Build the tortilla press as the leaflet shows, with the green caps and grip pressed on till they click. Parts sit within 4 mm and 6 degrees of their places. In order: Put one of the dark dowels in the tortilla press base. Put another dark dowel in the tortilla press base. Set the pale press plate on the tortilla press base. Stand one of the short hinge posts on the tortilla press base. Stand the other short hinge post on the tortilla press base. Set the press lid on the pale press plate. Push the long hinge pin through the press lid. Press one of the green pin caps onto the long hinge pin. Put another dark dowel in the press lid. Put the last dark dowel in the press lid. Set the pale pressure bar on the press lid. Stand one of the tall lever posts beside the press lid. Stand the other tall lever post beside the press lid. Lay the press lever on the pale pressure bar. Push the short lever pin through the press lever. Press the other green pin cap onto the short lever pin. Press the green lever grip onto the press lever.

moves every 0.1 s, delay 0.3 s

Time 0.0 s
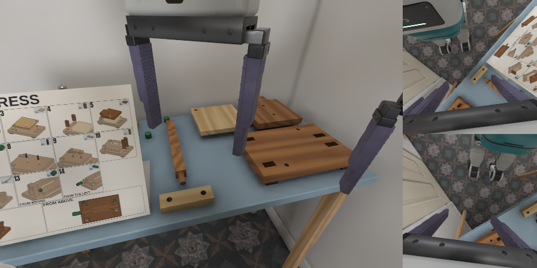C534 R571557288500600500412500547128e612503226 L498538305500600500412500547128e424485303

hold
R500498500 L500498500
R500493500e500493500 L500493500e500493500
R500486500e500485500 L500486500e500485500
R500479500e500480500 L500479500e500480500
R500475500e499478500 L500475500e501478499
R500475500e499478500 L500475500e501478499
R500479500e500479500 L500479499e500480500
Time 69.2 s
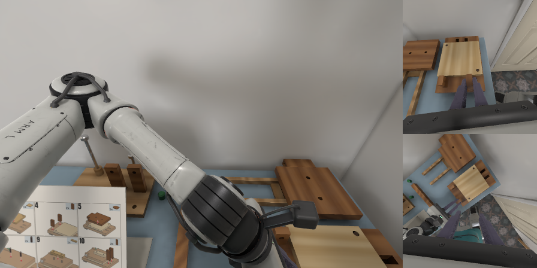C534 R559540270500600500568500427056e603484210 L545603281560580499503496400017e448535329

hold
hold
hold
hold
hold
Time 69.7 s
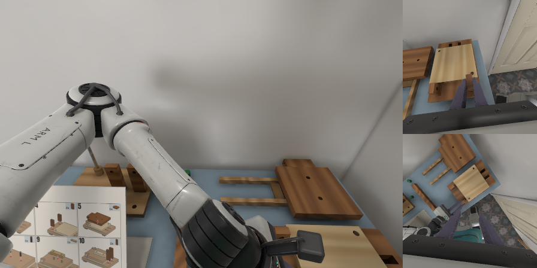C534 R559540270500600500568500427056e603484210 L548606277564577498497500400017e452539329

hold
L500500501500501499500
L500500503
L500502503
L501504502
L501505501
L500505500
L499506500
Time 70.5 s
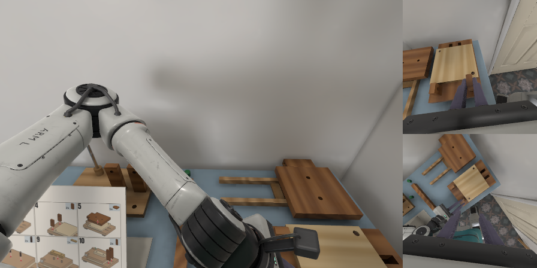C534 R559540270500600500568500427056e603484210 L548607278565576497496500400017e450539329

L500506500
L500506500
L500506501
L500506501
L500506501
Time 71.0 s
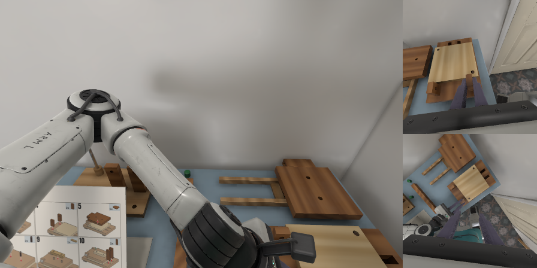C534 R559540270500600500568500427056e603484210 L548609278565576497496500400017e450542329

L500505501
L500505501
L500506501
L500506501
L500506501
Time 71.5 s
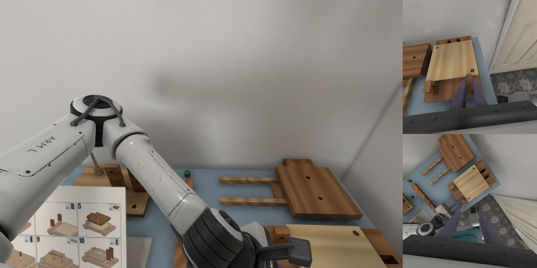C534 R559540270500600500568500427056e603484210 L548613278565576497496500400017e450545329

L500507501
L500500500
hold
hold
hold
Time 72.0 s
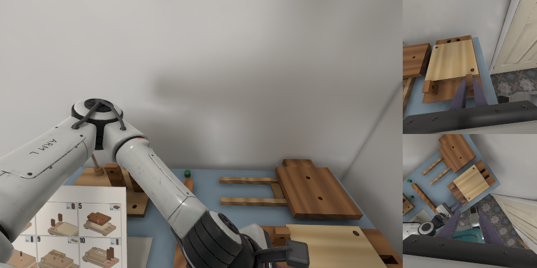C534 R559540270500600500568500427056e604484211 L549614278566575497496500400017e450547329

hold
hold
L499500501500500501511
hold
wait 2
L500500500
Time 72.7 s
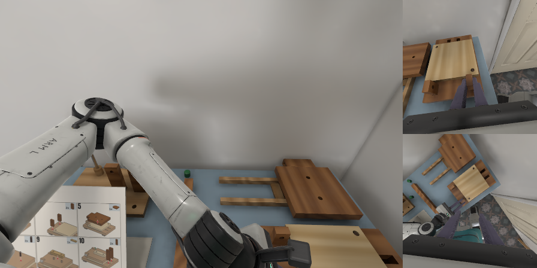C534 R559540270500600500568500427056e603484210 L549614278565576497496500400017e450546329

hold
hold
hold
R508512513500500500540
R516524526500500500540
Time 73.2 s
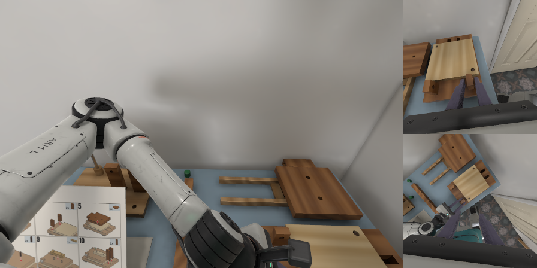C534 R559540270500600500568500427056e603484210 L548614278564577497496500400028e450546329

R522534536500500500540
R525538542501499500540 L500497500
R525540544503493502522 L500483499500500499500
R525541545506486503500e511525519 L501470500501501499516
R526541546509480504500e513528514 L503471504504504500500
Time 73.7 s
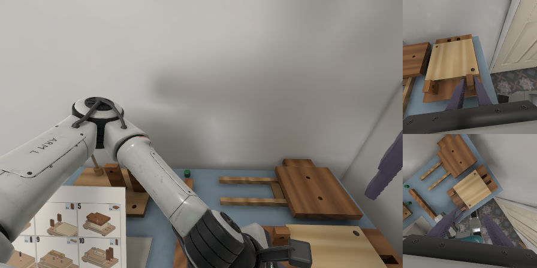C534 R566552282500600500568500427094e605489217 L548614278564577497496500400028e450546329

R525540547512477504500 L505479511507509501500
R525540547513475504500 L510486524511515503500e497465498
R525539547514474503500 L514490537515520504500e500463495
R525539547515475502500 L518493546517523504500e503468494
R525539547515477501500 L520496552518524504500
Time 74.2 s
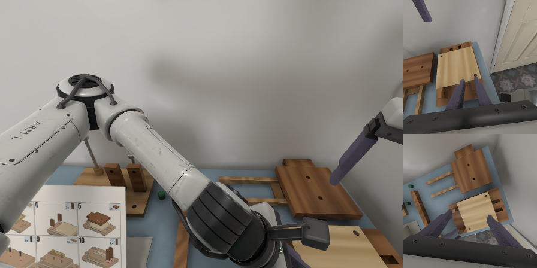C534 R580574307491599512587514453106e611503228 L550601281564577497486508401036e450535329

R525539547513480500500 L521499555518524504500
R525539546511484499500 L520502554517524504500
R524536542507491499500 L518505550516523503500
R522533538 L516505546514521503500
R518528533 L514507543513519503500
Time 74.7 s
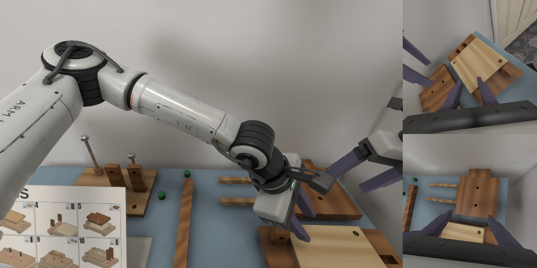C534 R593596332479594528597522498106e615524237 L561599308556583497446534423044e452521327

R514521525 L513508541512518502500
R512516520 L513509540512518502500
R509511515 L513513544513520503500
R504507509 L513519549515524504500
R502503504 L508522542514522504500
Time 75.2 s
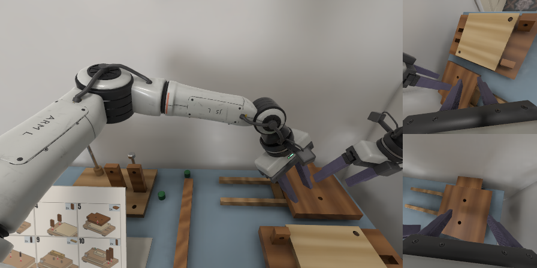C534 R603611348478593530597522504106e601540254 L569603332551586497421545458044e460530327

L502522529511517502500
L499516517507510501500
Re503499498 L498509509504505501500
L499503504
L500501502
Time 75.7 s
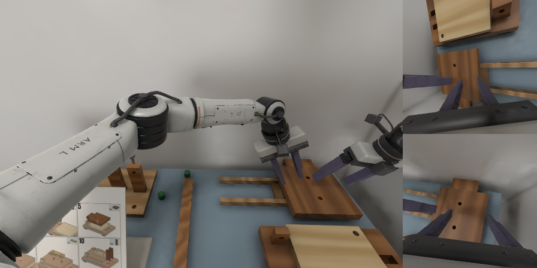C534 R605614351478593531598522504106e588545263 L573613352545589498410545499044e475542323

Re504499498
hold
hold
hold
hold
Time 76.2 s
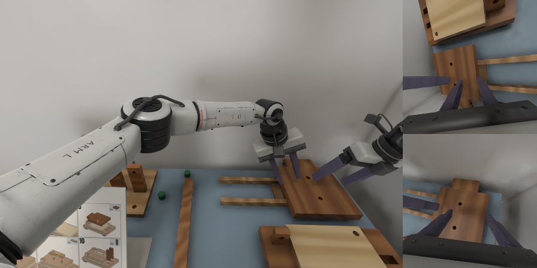C534 R605614351478593531598522504106e588545263 L573614354544590498410544503044e476543322

R500505500 L500505500
R500509500 L501509499
R499511500 L501512499500501500500
R500511500 L501511499
R500510499 L501510499
R500509499500500501500 L501508500
R500506499 L500506500
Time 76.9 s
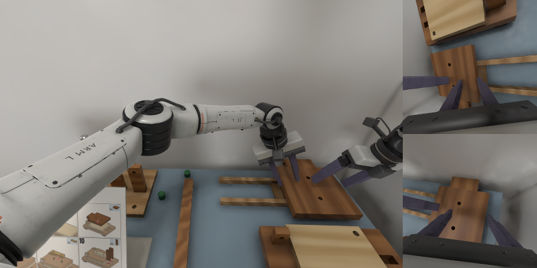C534 R605617351478593531598522504106e587547263 L573617353544590498410544503044e477545322

R500503500 L500503500
R498500501e505498497 L502501500
R496500501e508497495 L504500500
R496500501e506497497 L505499499
R493500501500499501500e503500497 L506499499500500499500
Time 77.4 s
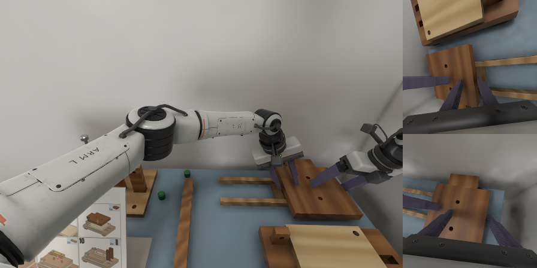C534 R605621351478592531597522504106e586549263 L574621353544590498410544504044e478547322

R491500501500499502500e503501497 L508498498500500498500
R488500501500499503500e502500499 L510498498500500497500
L510498498
hold
hold
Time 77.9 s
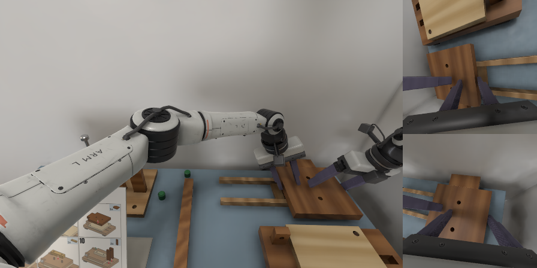C534 R604621351478593531598522504107e590549262 L575621353544590498410544503045e480548321

R488492501 L510489498
R487482500 L509480496
R485473495501498503500 L507471490
R482470489 L503468485
R479467483 L500465479
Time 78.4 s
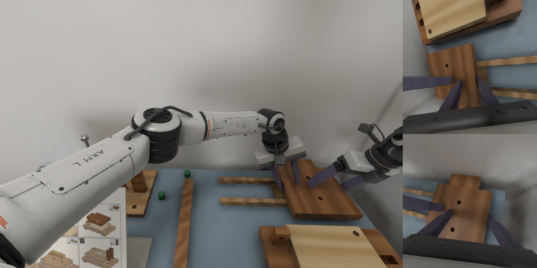C534 R604620351479593531598522503108e591548261 L575621353543590498410543503046e480547320

R475464479 L496462475e476472509
R473465480 L494463476
R473472485 L494469481
R477481491 L497478488
R482488497 L502486493
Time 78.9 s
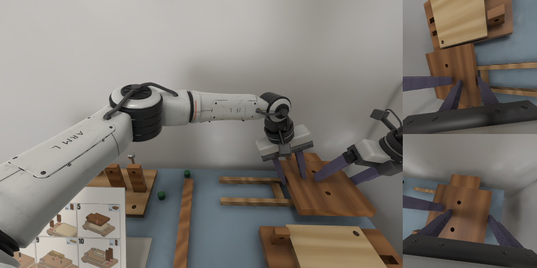C534 R600605344479593531598521503108e607535248 L571606346543590499410543503046e471536324

R486494499 L506490496
R487496500
R488497501
hold
hold
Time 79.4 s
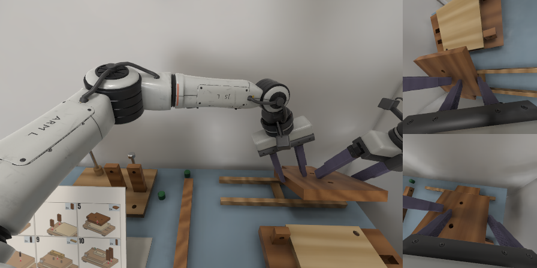C534 R595597339479593531598522503108e611529243 L567598341543590498410543503046e465530326

hold
B498500500
B497500500
B495500500
B494500500
B493500500
B492500500
